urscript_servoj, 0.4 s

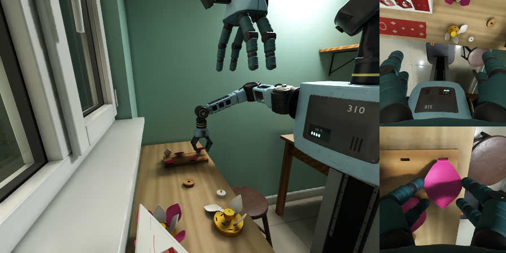R joints 79 107 -98 101 -91 70 -1, 300 -568 67, 0 -1 -100, -100 8 0, 53, tips 19 -34 131, 19 35 131, -19 30 130, -19 -30 130. L joints 155 -11 -134 47 -11 107 -47, 412 -29 512, 0 0 -100, 0 -100 0, 112, tips 19 66 131, 19 -66 131, -19 -66 131, -19 66 131. Torso joints 656. Base. Camera 631 314 498, -27 -92 -30, -96 29 -3
servoj([1.3775, 1.8706, -1.7188, 1.7700, -1.5883, 1.2303, -0.0249]) # right
rq_move(135) # right
set_thumb([0.019, -0.034, 0.131]) # right
set_index([0.019, 0.035, 0.131]) # right
set_middle([-0.019, 0.030, 0.130]) # right
set_ring([-0.019, -0.030, 0.130]) # right
servoj([2.7060, -0.1995, -2.3407, 0.8167, -0.1873, 1.8755, -0.8230]) # left
rq_move(0) # left
set_thumb([0.019, 0.066, 0.131]) # left
set_index([0.019, -0.066, 0.131]) # left
set_middle([-0.019, -0.066, 0.131]) # left
set_ring([-0.019, 0.066, 0.131]) # left
set_torso([0.656])
set_base([0.000, 0.000, 0.0000])

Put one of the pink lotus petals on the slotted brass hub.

servoj([1.4931, 1.9092, -1.5274, 1.9824, -1.5619, 1.5371, 0.0144]) # right
rq_move(170) # right
set_thumb([0.019, -0.031, 0.131]) # right
set_index([0.019, 0.030, 0.131]) # right
servoj([2.7050, -0.1988, -2.3413, 0.8177, -0.1877, 1.8742, -0.8237]) # left
